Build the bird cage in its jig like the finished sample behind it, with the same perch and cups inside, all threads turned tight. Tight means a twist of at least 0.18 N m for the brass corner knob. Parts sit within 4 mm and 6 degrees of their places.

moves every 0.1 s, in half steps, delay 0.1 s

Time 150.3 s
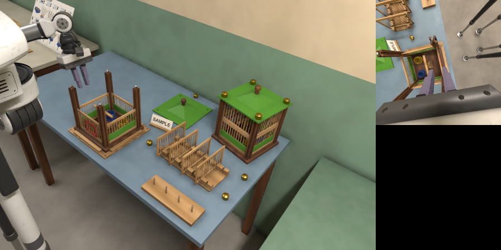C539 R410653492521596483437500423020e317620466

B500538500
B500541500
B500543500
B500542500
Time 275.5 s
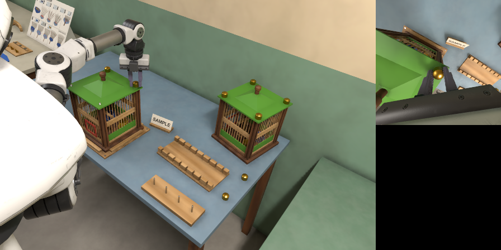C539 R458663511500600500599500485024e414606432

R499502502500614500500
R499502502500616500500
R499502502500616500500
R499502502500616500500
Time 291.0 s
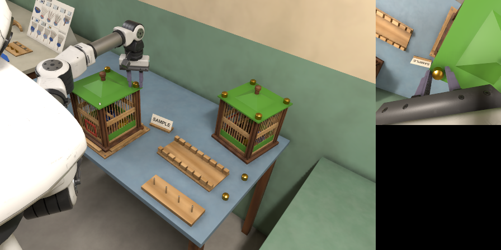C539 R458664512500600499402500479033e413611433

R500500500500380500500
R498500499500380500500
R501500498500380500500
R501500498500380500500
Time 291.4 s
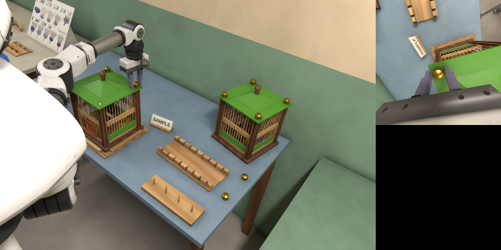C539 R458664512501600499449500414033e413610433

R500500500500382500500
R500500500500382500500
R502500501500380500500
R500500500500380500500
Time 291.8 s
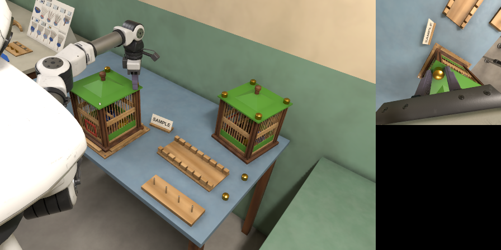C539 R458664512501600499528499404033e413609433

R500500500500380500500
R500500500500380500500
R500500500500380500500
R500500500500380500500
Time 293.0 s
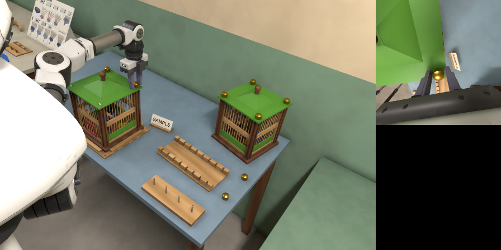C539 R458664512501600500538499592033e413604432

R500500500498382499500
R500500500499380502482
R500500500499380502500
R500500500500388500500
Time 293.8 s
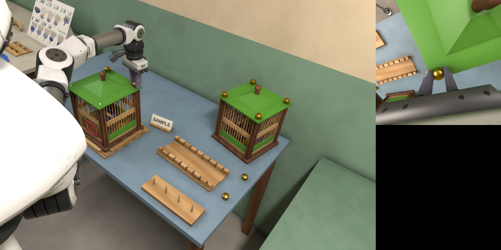C539 R458664512501600500431501573025e415602432

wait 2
R499500502500546500500
R499500502500590500500
R499500502500616500500
R499500502500618500500
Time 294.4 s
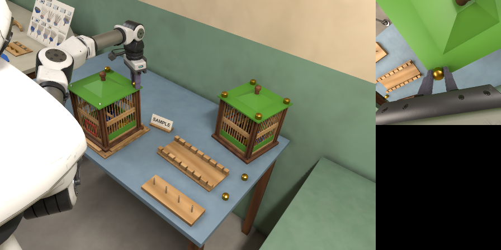C539 R458664512501600500463501593025e415603432

R499500502500620500500
R499500502500620500500
R499500502500618500500
R499500502500618500500
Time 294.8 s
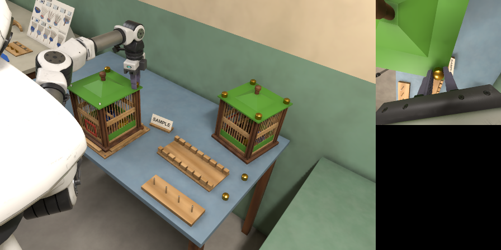C539 R458664512500600500542500591025e414605432

R499500502500618500500
R499500502500620500500
R499500502500620500500
R499500502500620500500
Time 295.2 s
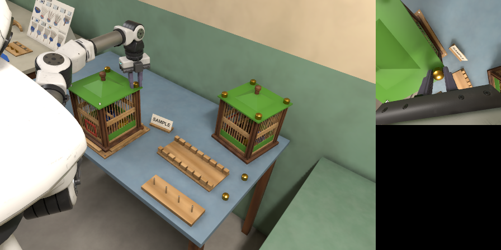C539 R458664512501600500595500532025e414606432

R499502502500618500500
R499502502500618500500
R499502502500620500500
R499502502500620500500
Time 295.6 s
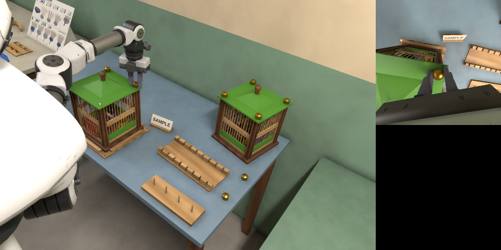C539 R458664512501600500589499454025e413608433

R499502502500618500500
R499502502500618500500
R499502502500620500500
R499502502500620500500
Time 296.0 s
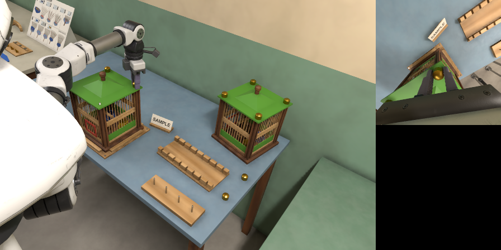C539 R458664512501600500528499404025e413609433

R499502502500618500500
R499502502500618500500
R499502502500618500500
R499502502500620500500
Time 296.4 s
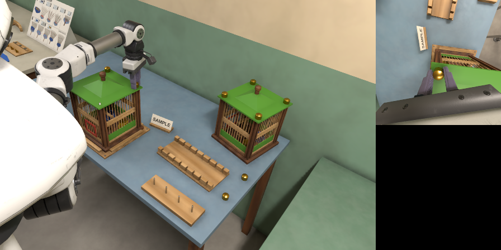C539 R458664512501600500450500413025e413610433

R499502502500620500500
R499502502500618500500
R499502502500618500500
R499502502500614500510
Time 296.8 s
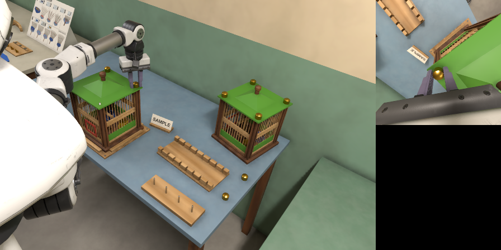C539 R458664512501600500403501476025e413611433

R499502502500590500508
R499502502500558500500
R499502502500524500500
R499502502500494500500
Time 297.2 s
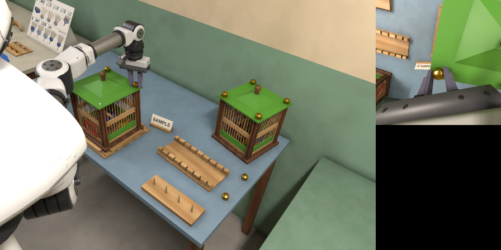C539 R458664512501600500405501530031e413611433

R503502499500448500500
R501502498500408500500
R500502500500386500500
R499502502500380500500
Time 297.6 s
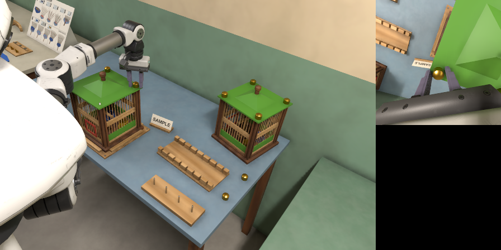C539 R458664512501600500401501489033e413611433

R502502501500380500500
R501502498500380500500
R501502498500380500500
R499502502500380500500
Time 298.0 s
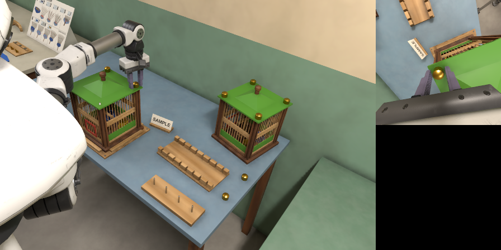C539 R458664511501600500440500420033e413610433

R499502502500380500500
R499502502500380500500
R500502500500380500500
R500502500500380500500
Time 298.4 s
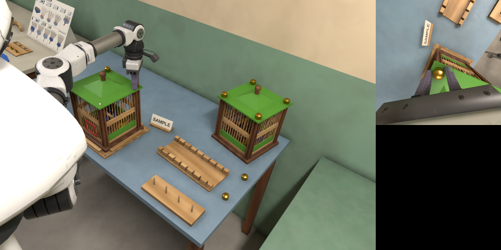C539 R458664512501600500518500402033e413609433

R500502500500380500500
R500502500500380500500
R500502500500380500500
R500502500500382500500
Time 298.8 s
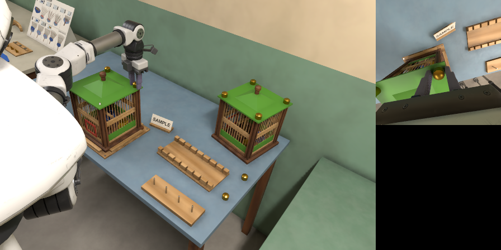C539 R458664512501600500584499446033e413608433

R500502500500382500500
R500502500500380500500
R500502500500380500500
R500502500500380500500
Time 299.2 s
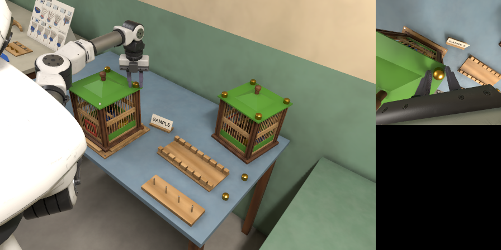C539 R457664512501600500597499524033e414606432

R502502501500380500500
R502502501500380500500
R502502501500380500500
R500502500500380500500
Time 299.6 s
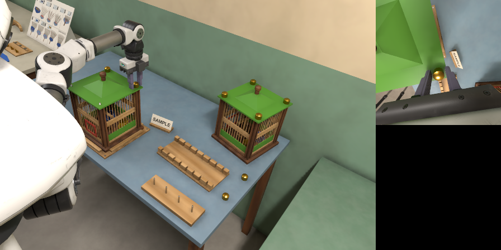C539 R458664512501600500548500587033e414605432

R497502501500380500500
R500502500500380500481
R500502500500380500500
R500502500500388500500
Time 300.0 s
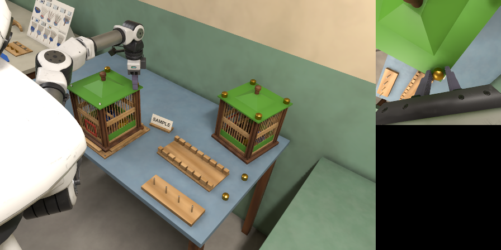C539 R458664512501600500469500595032e415603432

R499502502500426500500
R499502502500468500500
hold
hold
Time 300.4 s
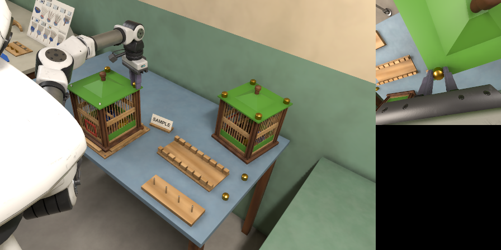C539 R458664512501600500432501573025e415602432

hold
hold
R499502502500542500500
R499502502500584500500
R499502502500608500500
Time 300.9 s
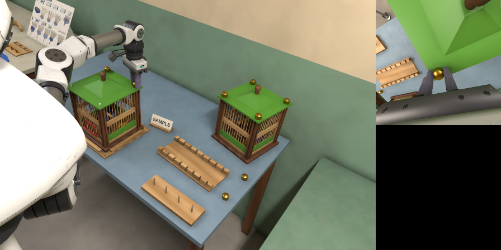C539 R458664512501600500452501588025e415603432

R499504502500610500500
R499504502500610500500
R499504502500610500500
R499504502501610498500
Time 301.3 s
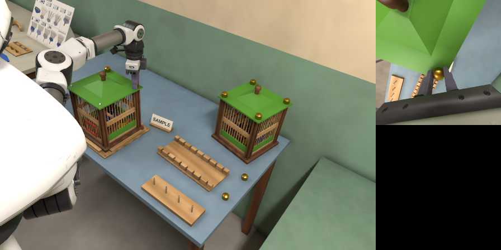C539 R458664512501600500523500597025e414604432

R499504502501610498500
R499504502500610500500
R499504502502610501500
R499504502501612498500
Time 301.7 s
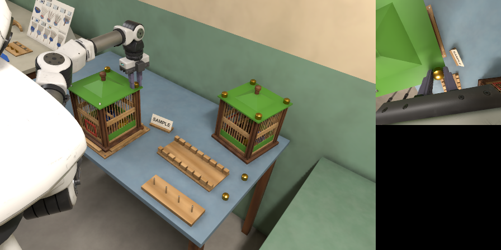C539 R458664512501600500583500556025e414606432

R499504502501612498500
R499504502501610498500
R499504502501610498500
R499504502500610500500
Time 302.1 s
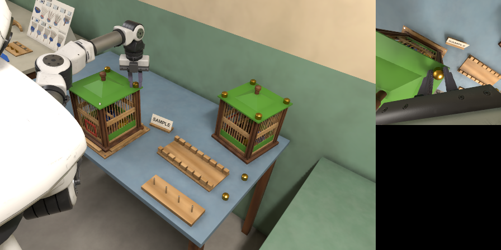C539 R458664512501600499599499486025e414607433

R499504502500608500500
R499504502501594498500
R499504502501576498500
R499504502500566500500
